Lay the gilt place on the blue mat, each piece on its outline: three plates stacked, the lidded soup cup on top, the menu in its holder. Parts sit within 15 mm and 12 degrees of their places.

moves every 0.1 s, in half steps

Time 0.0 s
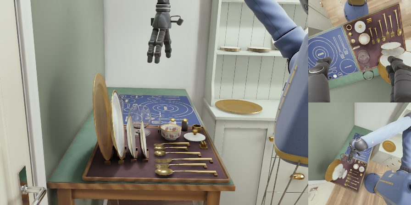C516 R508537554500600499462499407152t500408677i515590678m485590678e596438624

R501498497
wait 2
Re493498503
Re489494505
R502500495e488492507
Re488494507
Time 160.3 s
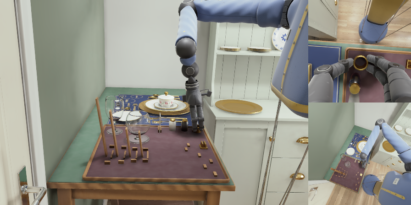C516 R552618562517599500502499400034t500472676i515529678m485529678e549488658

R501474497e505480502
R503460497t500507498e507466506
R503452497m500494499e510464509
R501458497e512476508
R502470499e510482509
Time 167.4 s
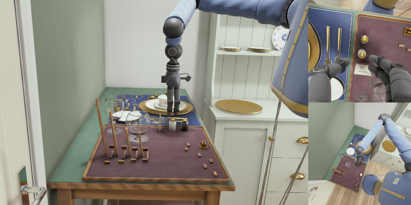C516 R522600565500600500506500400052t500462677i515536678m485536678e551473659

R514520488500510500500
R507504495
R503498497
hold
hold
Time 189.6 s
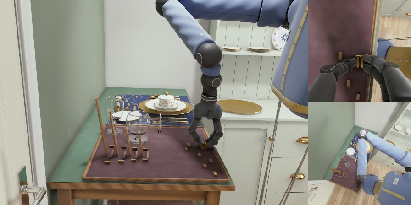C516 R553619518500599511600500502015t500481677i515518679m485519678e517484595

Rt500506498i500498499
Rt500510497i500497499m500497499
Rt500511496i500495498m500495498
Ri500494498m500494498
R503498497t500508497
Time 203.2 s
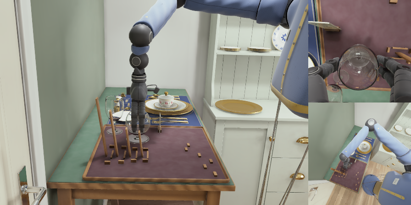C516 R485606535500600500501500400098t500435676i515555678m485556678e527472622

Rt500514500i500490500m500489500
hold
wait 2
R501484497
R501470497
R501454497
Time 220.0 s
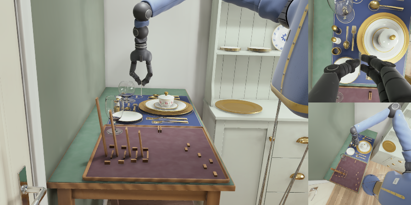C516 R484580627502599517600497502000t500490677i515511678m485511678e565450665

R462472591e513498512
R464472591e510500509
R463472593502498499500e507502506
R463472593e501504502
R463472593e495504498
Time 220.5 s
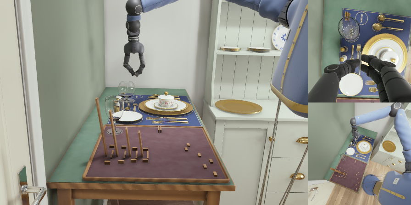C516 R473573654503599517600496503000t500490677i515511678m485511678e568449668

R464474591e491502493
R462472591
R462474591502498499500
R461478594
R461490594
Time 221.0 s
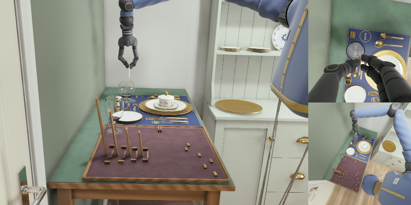C516 R463567680504599516600495504000t500490677i515511678m485511678e565449665

R464504595
R464520591
R467540583e443580472
R472564568502498499500
R481584553
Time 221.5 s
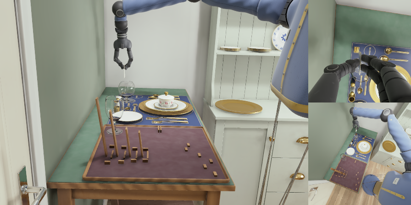C516 R454576704505599516600494505000t500490677i515511678m485511678e553464659

R487592531e457606474
R496594517
R502578504
R503554497
R505524496t500506498m500494498
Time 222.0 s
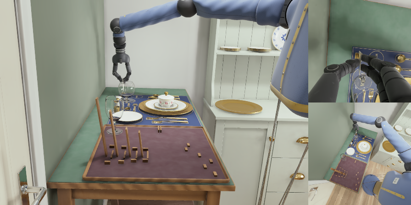C516 R451598710505598517600494505000t500490677i515511678m485511678e547482656

hold
R504496494
hold
hold
hold
R503498497
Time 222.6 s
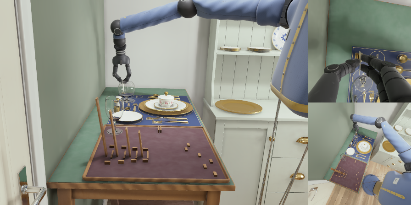C516 R451599710504598517600495505000t500490677i515511678m485511678e547482656

R503502497
R505506496
R505508496
R505506496
R505506496
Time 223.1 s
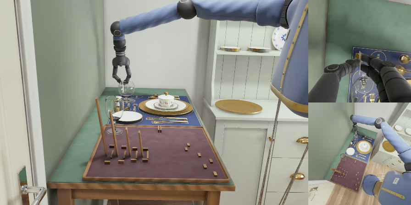C516 R451601710504598517600495505000t500490677i515511678m485511678e547484656

R506508498e485536485
R506508498e485540485
R506508498e485538485
R505506496e483532481
R504508494
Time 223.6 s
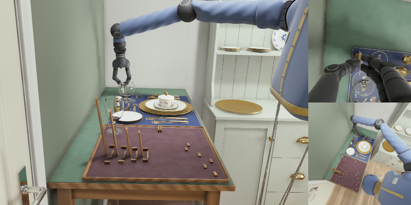C516 R451605710505598517600494505000t500490677i515511678m485511678e547488656

hold
hold
R505494496
R505496496
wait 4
Rt500505498i500496499m500496498
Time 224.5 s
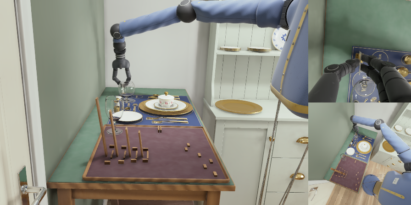C516 R451605710504598517600495505000t500490677i515511678m485511679e547488655

R505496496500502500500t500502500i500499500m500499500
R505494496t500499500i500501500m500501500
R505490496t500498500i500502500m500502500
R506476498t500496500i500503500m500503500
R505456496t500496500i500504500m500504500
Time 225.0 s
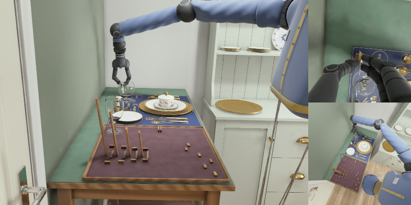C516 R451603710505598517600495504003t500488677i515513679m485513679e547487655

R506428482500506500500t500488499i500511499m500511499
R508410466498512501500t500481499i500519499m500518499
R508416440496516502500t500476500i500523500m500523500
R511432422497518499500t500473499i500527500m500526500
R510450405497520499500t500473500i500529500m500528500
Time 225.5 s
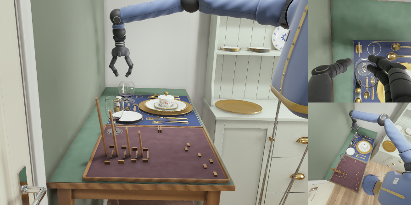C516 R452584698505599515600496494052t500462677i515537678m485536678e552474660

R507464397496520500500t500472500i500530500m500529500e497480493
R509474395496520500500t500478500m500523500e491470484
R510482392496520500500e489478483
R509486390496520500500e488484481
R510490392496522500500e487484479
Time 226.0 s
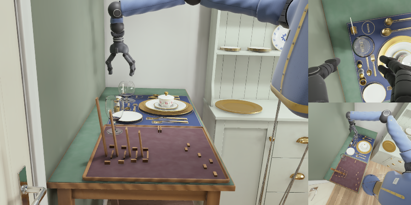C516 R453577670506599512597497475111t500432677i515566678m485566679e554464659

R510492392496522502500e486490482
R511494390496522502500e485486478
R511494390496520502500e483484475
R509490390496520502500e481492475
R509492390496522502500e481506480
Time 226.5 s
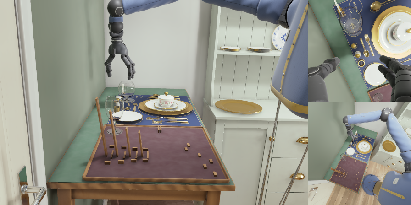C516 R454576641506599508590498456112t500432677i515566678m485567678e552458655

R509492390494522502500e479498476
R510494392494522502500e479486470
R510492392496520502500e479490470
R510490392496520502500e478504472
R510492392497520503500e476510473
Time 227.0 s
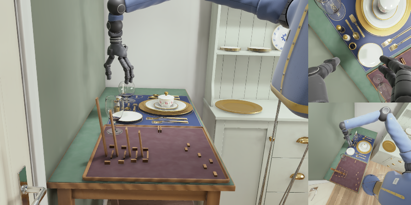C516 R456575612505600504579498439112t500432677i515566678m485567678e547455649

R509492395497520503500e478506472
R508492393497520503500e474486457
R510494392496520502500e472486453
R509492390499520503500e471500456
R510496392499520503500e471514460
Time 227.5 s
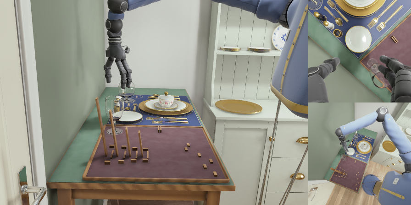C516 R457574583503600502566500425112t500432677i515566678m485567678e541452638

R508498393497518503500e471516460
R510502392497518503500e469516457
R510506398499518503500
R507512422499514503500
R505516448498508501500
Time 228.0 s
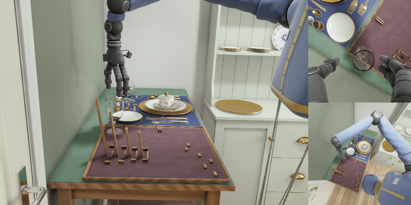C516 R458576557500600501553501415112t500432677i515566678m485567678e533456627

R503510477498504501500
R503502492
hold
hold
hold
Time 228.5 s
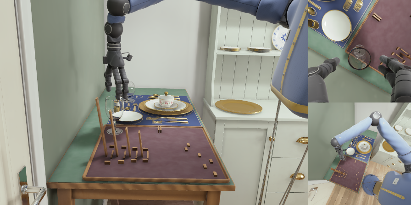C516 R458577554500600500551500414112t500432677i515566678m485567678e532457626

hold
hold
R504514498t500506500i500496500m500496500
R504532498
R504546498i500496500
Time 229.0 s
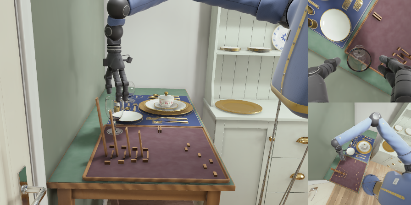C516 R458581554500600500551500414106t500436677i515564678m485564678e531460626

R504552498i500495500m500496500e489536494
R504552498m500496500e492530497
R501544497t500501500i500495500m500496500
R503530497t500502500i500495500m500496500
R503518497t500503500i500495500m500496500
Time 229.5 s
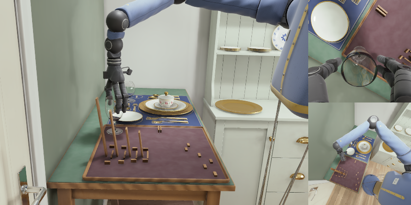C516 R458594554500600500551500414098t500438677i515558678m485559678e529467625

Rt500503500i500495500m500496500
Rt500503500i500495500m500496500
R503496497t500503500i500495500m500496500
R503498497t500503500i500495500m500495500
Rt500503500i500495500m500495500
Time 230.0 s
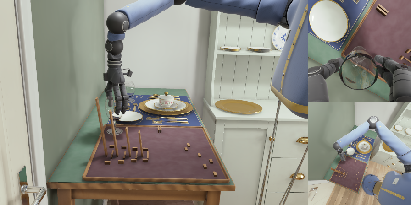C516 R458595554500600500551500414087t500442677i515551678m485554678e529468625

Rt500504500i500495500m500495500
Rt500504500i500495500m500495500
Rt500505500i500495500m500495500
Rt500505500i500495500m500495500
Rt500499500i500499500m500495500
